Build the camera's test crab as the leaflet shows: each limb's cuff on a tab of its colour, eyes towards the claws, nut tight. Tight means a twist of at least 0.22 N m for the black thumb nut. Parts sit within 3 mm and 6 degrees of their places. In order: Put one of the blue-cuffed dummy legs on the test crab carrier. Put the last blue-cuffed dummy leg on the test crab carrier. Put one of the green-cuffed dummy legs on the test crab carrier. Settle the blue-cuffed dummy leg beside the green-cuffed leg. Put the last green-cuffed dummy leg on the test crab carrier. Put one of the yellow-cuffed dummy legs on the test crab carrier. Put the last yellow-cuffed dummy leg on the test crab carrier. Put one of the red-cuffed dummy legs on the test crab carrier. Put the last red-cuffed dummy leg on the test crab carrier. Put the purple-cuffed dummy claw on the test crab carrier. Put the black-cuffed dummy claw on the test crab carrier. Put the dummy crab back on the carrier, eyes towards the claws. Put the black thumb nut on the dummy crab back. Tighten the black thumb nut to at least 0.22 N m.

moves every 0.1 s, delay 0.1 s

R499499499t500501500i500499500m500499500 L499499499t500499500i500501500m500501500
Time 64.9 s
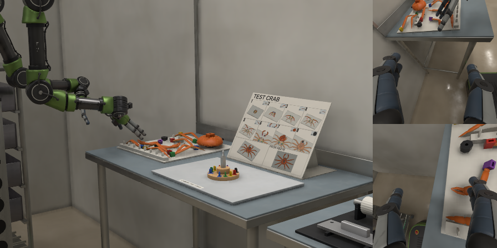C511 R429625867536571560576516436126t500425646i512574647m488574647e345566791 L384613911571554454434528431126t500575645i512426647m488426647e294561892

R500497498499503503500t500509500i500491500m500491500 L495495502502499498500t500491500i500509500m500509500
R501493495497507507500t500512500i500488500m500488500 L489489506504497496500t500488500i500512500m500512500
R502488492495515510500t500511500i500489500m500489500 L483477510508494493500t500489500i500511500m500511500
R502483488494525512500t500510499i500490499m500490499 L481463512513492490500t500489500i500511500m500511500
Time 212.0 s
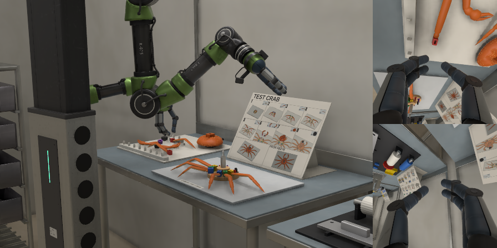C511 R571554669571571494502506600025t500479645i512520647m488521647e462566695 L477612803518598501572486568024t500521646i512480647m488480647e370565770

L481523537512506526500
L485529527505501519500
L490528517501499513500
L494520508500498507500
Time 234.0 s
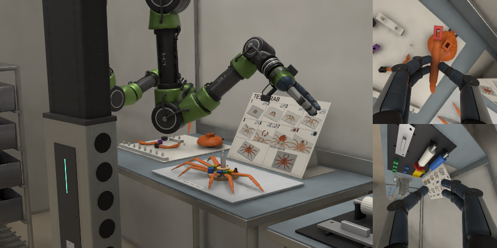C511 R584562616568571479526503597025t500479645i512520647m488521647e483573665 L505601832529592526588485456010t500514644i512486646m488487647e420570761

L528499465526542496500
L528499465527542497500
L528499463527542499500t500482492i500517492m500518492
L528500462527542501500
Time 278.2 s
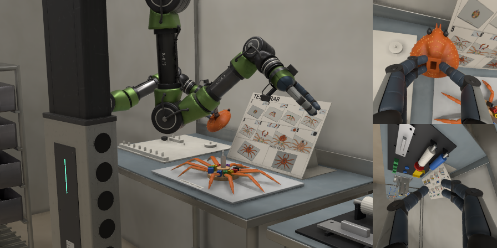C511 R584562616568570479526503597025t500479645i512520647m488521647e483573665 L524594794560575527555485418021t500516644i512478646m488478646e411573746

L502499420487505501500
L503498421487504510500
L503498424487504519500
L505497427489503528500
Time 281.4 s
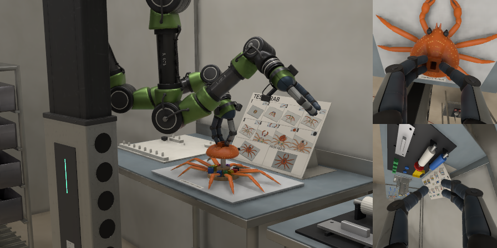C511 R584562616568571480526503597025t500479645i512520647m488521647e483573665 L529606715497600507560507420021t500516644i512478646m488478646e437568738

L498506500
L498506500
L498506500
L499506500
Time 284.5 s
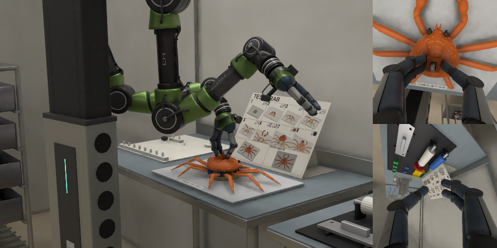C511 R584562616568571480526503597025t500479645i512520647m488521647e483573665 L529617715497600507560507420030t500522644i512475646m488474647e435568739

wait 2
L499489500t500509501i500496500m500497500
L498477502t500511501
L495464512499497498500t500507501m500497500
L489460527498493495500t500501500
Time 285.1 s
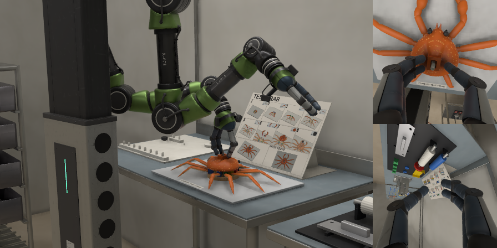C511 R584562616568571480526503597025t500479645i512520647m488521647e483573665 L529614715497600507560507420039t500529645i512473647m488473647e435568739

L481468546497489489500
L475479561496486483500
L470490569496484478500
L469495571496483474500
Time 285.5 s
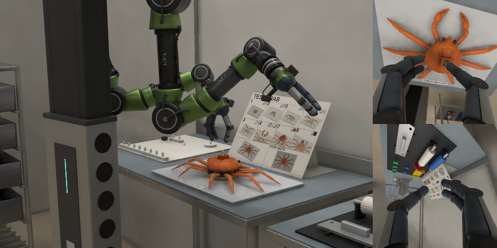C511 R584562616568571480526503597025t500479645i512520647m488521647e483573665 L525603728507600504568498427042t500531645i512471647m488471647e425571742

L469498571498481472500
L470500570499480472500
L471501570501478473500
L471501571502477475500
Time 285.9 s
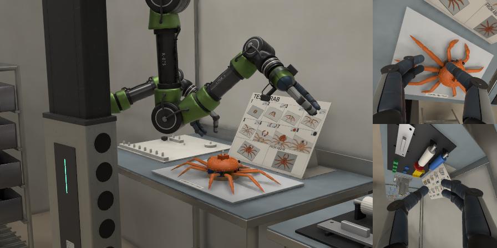C511 R584562616568570480526503597025t500479645i512520647m488521647e483573665 L515602751536593504577473442042t500531645i512471647m488471647e399573742

L471501572503476479500
L471501573502475484500
L472501574501474489500
L472501574500473493500
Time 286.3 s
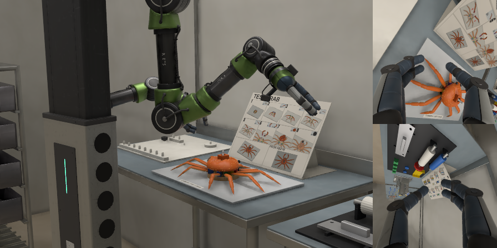C511 R584562616568570480526503597025t500479645i512520647m488521647e483573665 L507602775555582517580453462042t500531645i512471647m488471647e385570732

L473501574499473496500
L472501574498473497500
L472501574498473498500
L472501574497474498500
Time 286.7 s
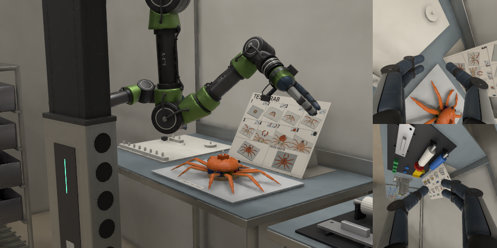C511 R584562616568570480526503597025t500479645i512520647m488521647e483573665 L498602799553578532584447488042t500531645i512471647m488471647e388570727

L473501573494474502500
L475500572491475505500
L476500572486476510500
L476500572482477513500
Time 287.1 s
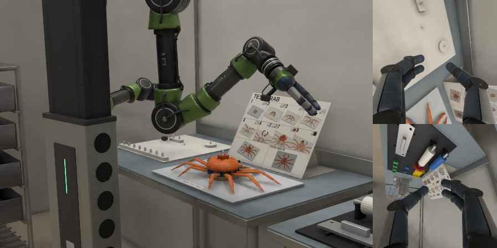C511 R584562616568570480526503597025t500479645i512520647m488521647e483573665 L489602823542581541584448516042t500531645i512471647m488471647e396572731

L476503572478478515500
L475505572476478517500
L476510571475479517500
L476515569475480517500
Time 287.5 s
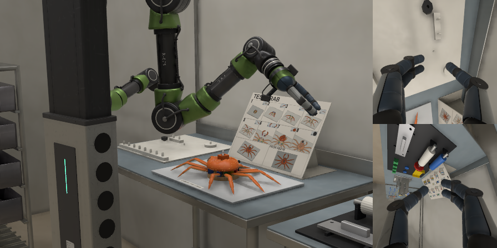C511 R584562616568571480526503597025t500479645i512520647m488521647e483573665 L481604847520594528583468547042t500531645i512471646m488471647e411573751

L477524564476482515500
L479531558480484513500
L482537547485487509500
L485538536491490506500
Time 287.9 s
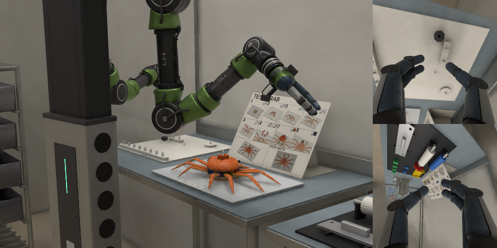C511 R584562616568570480526503597025t500479645i512520647m488521647e483573665 L473611869500600502573499568042t500531645i512471646m488471647e423565778

L490536521496493503500
L494530510
L497520502
L498509500501500500500
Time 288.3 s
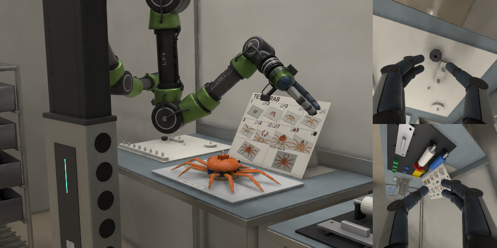C511 R584562616568570480526503597025t500479645i512520647m488521647e483573665 L468624878494600492566509575042t500531645i512471646m488471647e426558790

hold
hold
L500500499
hold
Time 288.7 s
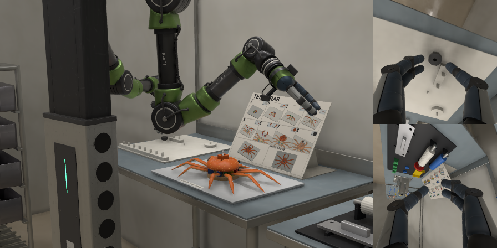C511 R584562616568570479526503597025t500479645i512520647m488521647e483573665 L468626878494600493566509575042t500531645i512471646m488471647e426558790

L500504499
L500511499500501500500
L500518499
L500521498
L499517498
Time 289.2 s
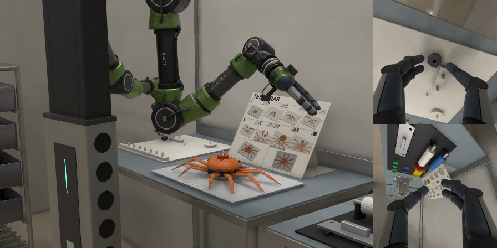C511 R584562616568570480526503597025t500479645i512520647m488521647e483573665 L468629878494600493566509574042t500531645i512471646m488471647e426558790

L499510498
hold
hold
Lt500495500i500505500m500505500
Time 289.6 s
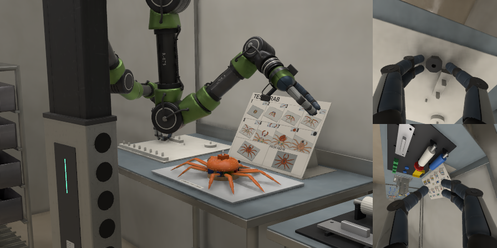C511 R584562616568570479526503597025t500479645i512520647m488521647e483573665 L468634878494600493566509574042t500531645i512471646m488471647e427557791

hold
Lt500495500i500505500m500505500
Lt500495500i500505500m500505500
Lt500495500i500505500m500505500
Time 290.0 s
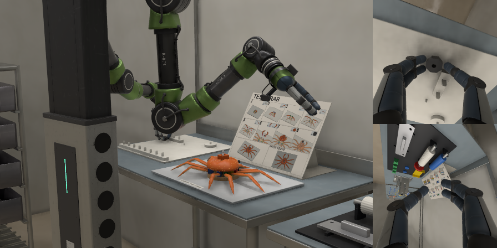C511 R584562616568570479526503597025t500479645i512520647m488521647e483573665 L468634878494600493566509574033t500526645i512476646m488476647e426557791

Lt500495500i500505500m500505500
Lt500501500i500501500m500505500
Lt500497499i500502499m500502499
Lt500491497i500507498m500506498
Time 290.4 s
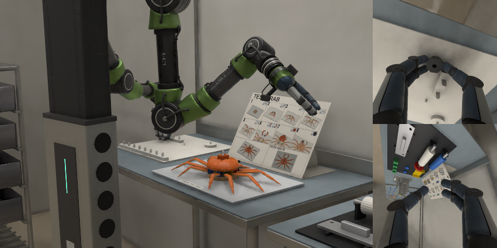C511 R584562616568570479526503597025t500479645i512520647m488521647e483573665 L468634878494600493566509574027t500524646i512478647m488480647e426557791

Lt500487495i500509497m500508497
Lt500488496
hold
Lt500490497i500509497m500509497
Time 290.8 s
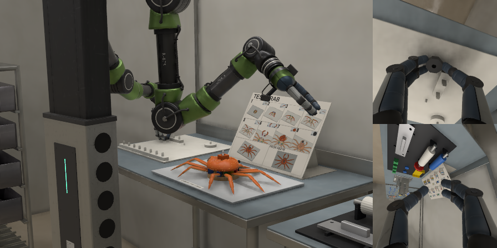C511 R584562616568570479526503597025t500479645i512520647m488521647e483573665 L468634878494600493566509574024t500521644i512479646m488480647e426557791

hold
hold
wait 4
L500487499
L500475497
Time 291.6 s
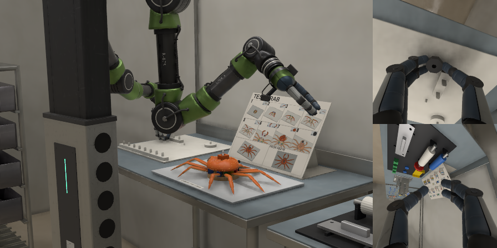C511 R584562616568570479526503597025t500479645i512520647m488521647e483573665 L468634878494600493566509574024t500521645i512479646m488480646e426557791

L504460488502502499500
L507452476505505497500
L512449463511508494500t500489497i500510497
L514450452516510491500t500488496i500511497m500510497
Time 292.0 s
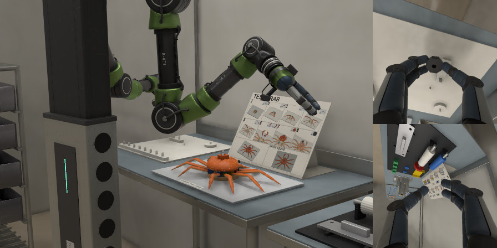C511 R584562616568570479526503597025t500479645i512520647m488521647e483573665 L470621874496600497569505572024t500521645i512479646m488481646e425561786

L517456441521512487500t500486495i500512496m500512496
L519463435525513485500t500485495
L521472430526515482500i500512496
L522480427526516481500
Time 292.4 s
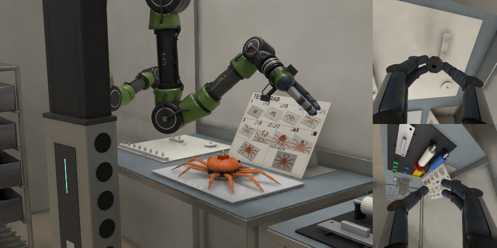C511 R584562616568570479526503597025t500479645i512520647m488521647e483573665 L477607856511597521577478560023t500521645i512480646m488481646e417570762

L522487426524517481500
L523492425521517482500
L523496425516518485500
L524499424511519488500
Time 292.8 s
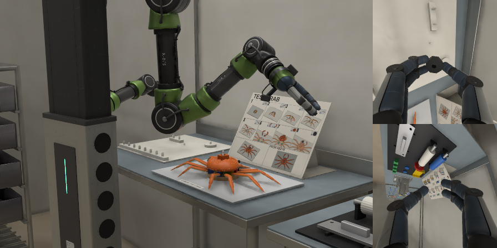C511 R584562616568570479526503597025t500479645i512520647m488521647e483573665 L486602831536584542579449535023t500521645i512480646m488481646e401573736

L525501424505520493500
L526501424501520497500
L527501424499521500500
L527500423498521501500
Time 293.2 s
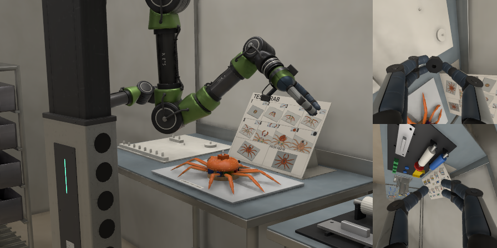C511 R584562616568570479526503597025t500479645i512520647m488521647e483573665 L495602806550578537580442514023t500521645i512480646m488481646e388570727

L527500423497522502500
L527500423496521505500
L528500425494521510500
L528500426493520517500
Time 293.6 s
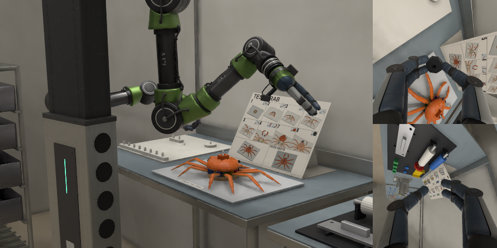C511 R584562616568570480526503597025t500479645i512520647m488521647e483573665 L504602781554581523583445495023t500521645i512480646m488481646e382569730

L529499427493519523500
L529499427494517528500
L529499427496516531500
L529499427497515532500
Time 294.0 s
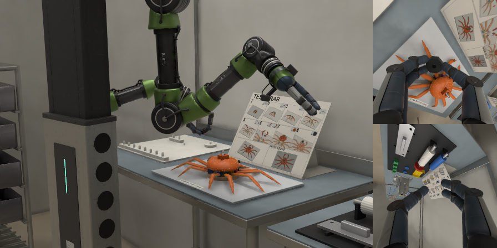C511 R584562616568570479526503597025t500479645i512520647m488521647e483573665 L514602756535593507592467480023t500521645i512480646m488481646e392572740

L529499426499514531500
L529499426500512528500
L526501429501511522500
L522503437501509516500
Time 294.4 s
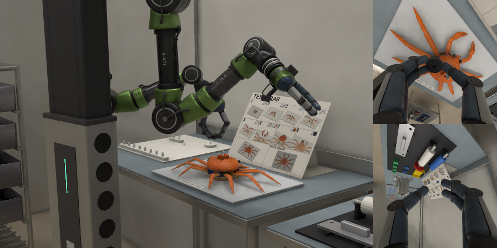C511 R584562616568571479526503597025t500479645i512520647m488521647e483573665 L523603732502600503594499466023t500521645i512480646m488481646e419572743

L515508452501506509500
L510511468500503504500
L504510484
L501505493
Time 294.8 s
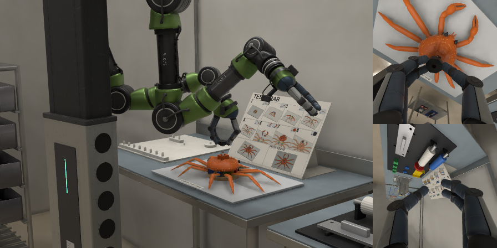C511 R584562616568571480526503597025t500479645i512520647m488521647e483573665 L529606716491599505591510459023t500521645i512480646m488481646e435569738

hold
hold
hold
L499500500
L498502500500501500500
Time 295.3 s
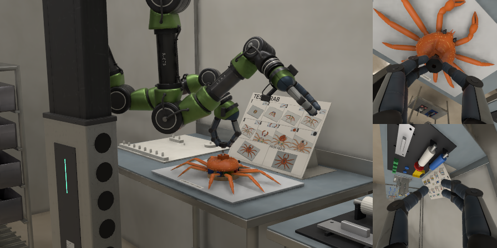C511 R584562616568571480526503597025t500479645i512520647m488521647e483573665 L529607716491600504591510459023t500521645i512480646m488481646e435568737

L497504500
L497505500
L498506500
L498506500
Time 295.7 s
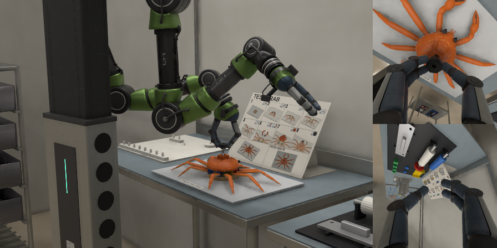C511 R584562616568571480526503597025t500479645i512520647m488521647e483573665 L529608715491599504590510458023t500521645i512480646m488481646e435568737

L499507500
L499507500
L499507500
L498507500
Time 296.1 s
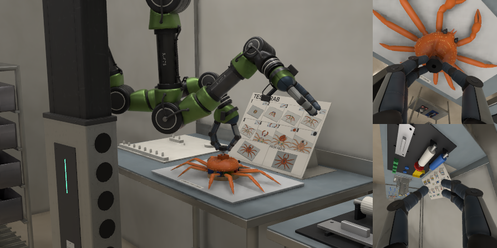C511 R584562616568571480526503597025t500479645i512520647m488521647e483573665 L529610715491599504590510458023t500521645i512480646m488481646e434569737

L498505500
L499503500
L499499500
hold
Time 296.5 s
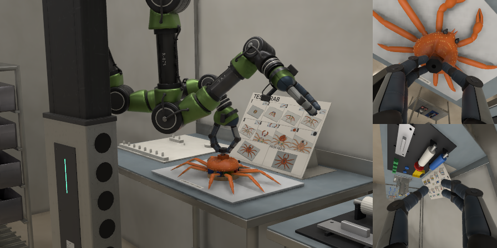C511 R584562616568570480526503597025t500479645i512520647m488521647e483573665 L529612716491599504590510458023t500520645i512479646m488481646e434569737

hold
Lt500487496i500513496m500513496
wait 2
L498500499500514500500t500491497i500509497m500509497
L498501499500530500500t500498499i500502499m500502499
L497501499500549500500t500499500i500501500m500501500
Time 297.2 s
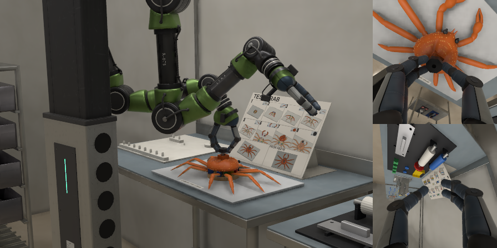C511 R584562616568571480526503597025t500479645i512520647m488521647e483573665 L528612716491599504589510456024t500521645i512479646m488481646e434569737

L497501499500562500500i500501500m500501500
L497501499500571500500t500500501i500501500m500501500
L497500500499574500500t500494499i500505499m500505499
L498500500499575500500t500489496i500509497m500509497
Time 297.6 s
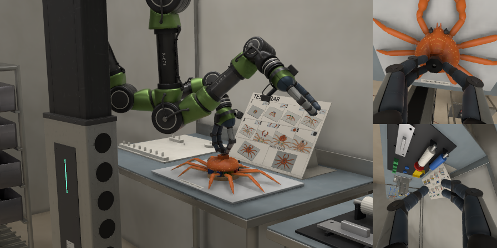C511 R584562616568571480526503597025t500479645i512520647m488521647e483573665 L528612715495599510546511412026t500522645i512478646m488480647e438567738

L498500500499571501500t500490497i500508498m500507498
L498500500499552501500t500498499i500502499m500502499
Lt500502500i500498500m500498500
L500500499499498501500t500504500i500497500m500497500
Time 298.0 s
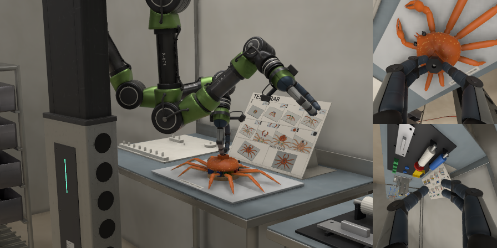C511 R584562616568571480526503597025t500479645i512520647m488521647e483573665 L528612715504599510469511406025t500521645i512479646m488480646e446564738

L500500499500474500500t500505500i500496500m500496500
L500500500500452500500
L499500500500438500500i500498500
L499499501500430500500m500498500
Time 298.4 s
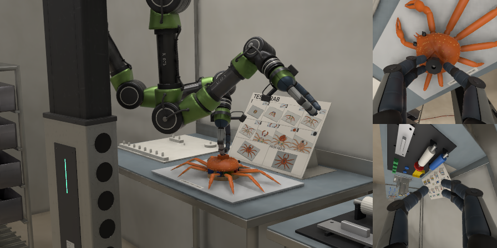C511 R584562616568571480526503597025t500479645i512520647m488521647e483573665 L528612715502599510485510402033t500526645i512475646m488476646e445565738

L499499500500427500500
L499499500500426499500
L500499500500430499500t500497500i500504500m500504500
L500499499500449498500t500496500
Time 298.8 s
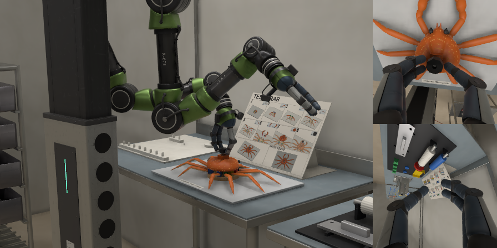C511 R584562616568571480526503597025t500479645i512520647m488521647e483573665 L528612716492599508562511422035t500527645i512474646m488475646e437568738

Lt500496500i500504500m500504500
L498499499500502499500t500500501i500500501m500501500
L498499500500526500500t500493497i500506498m500506498
L498500500500548500500t500484494i500513496m500513496
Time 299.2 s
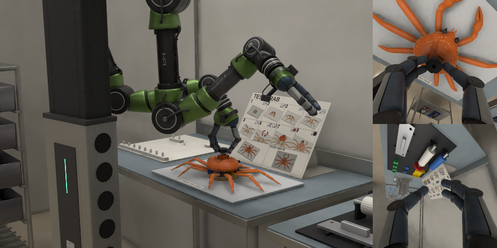C511 R584562616568571480526503597025t500479645i512520647m488521647e483573665 L528612715491599505588510454029t500524645i512478647m488478647e434569737

L498500499500562500500t500486495i500511497m500511497
L497499499499571500500t500485495i500510497m500511497
L497499500499574500500t500483494i500512496m500513496
L498499500499575500500t500481493i500513495m500514495
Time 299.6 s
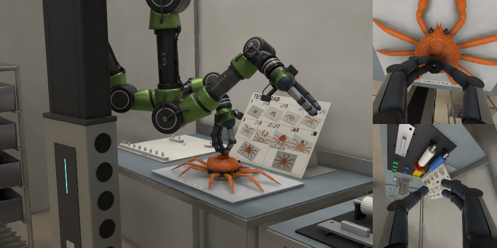C511 R584562616568571480526503597025t500479645i512520647m488521647e483573665 L528612715495599510545511412024t500522644i512480646m488480646e438567738

L498499500499571500500t500485494i500510496m500512496
L498499500499552500500t500495499i500503499m500504499
Lt500501500i500499500m500499500
L499499499499498501500t500503500i500498500m500498500
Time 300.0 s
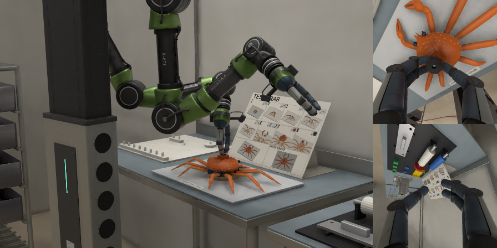C511 R584562616568571480526503597025t500479645i512520647m488521647e483573665 L528613716504599510468511406024t500521644i512480646m488480646e446564738

L500499499500474501500i500498500m500498500
L500499500500452501500
L499499500500438500500t500499500
L499499500500429499500t500499500
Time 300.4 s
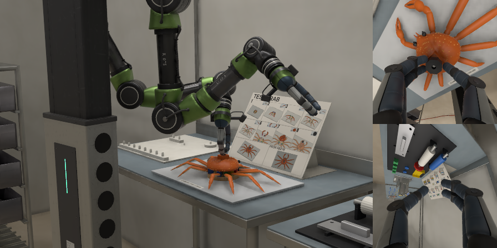C511 R584562616568571480526503597025t500479645i512520647m488521647e483573665 L528612715501599510484510402030t500524644i512478646m488477646e445565738

L499499500500426499500
L499499501500426499500
L500499500499430499500t500503501i500502501m500503500
L500499499499449499500t500495499i500504499m500505499
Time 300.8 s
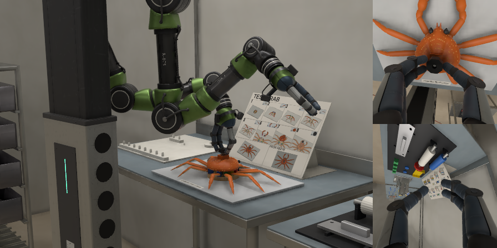C511 R584562616568571480526503597025t500479645i512520647m488521647e483573665 L528612716493599508562511422030t500524644i512478646m488477646e437568738

Lt500482494i500513496m500514496
L499500499500502499500t500470486i500522491m500522491
L498500499501526499500t500470485i500524490m500524490
L497499499501548499500t500472487
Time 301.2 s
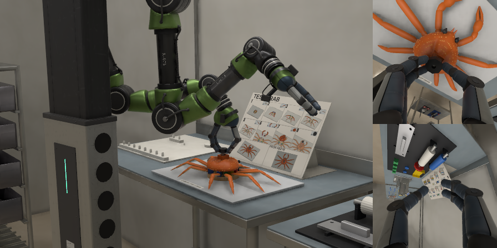C511 R584562616568571480526503597025t500479645i512520647m488521647e483573665 L529612716491599504588510454024t500521644i512480646m488480646e434569738

L496499499500562500500t500474488i500522491m500523491
L497499500500571500500t500475489i500521492
L497499500499574500500m500521492
L497499500499575500500t500476490i500520493
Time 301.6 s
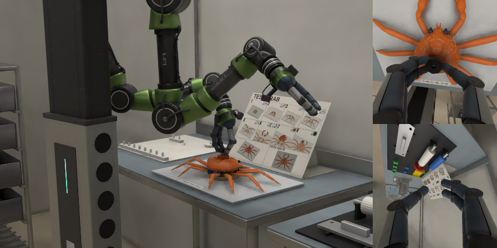C511 R584562616568571480526503597025t500479645i512520647m488521647e483573665 L528613715495599510545511412023t500521643i512481645m488480646e438567738

L497499500499571500500t500482493i500515495m500516495
L498499500499552501500t500494498i500505498m500506498
Lt500501500i500499500m500499500
L499499500500498501500t500502500i500498500m500498500
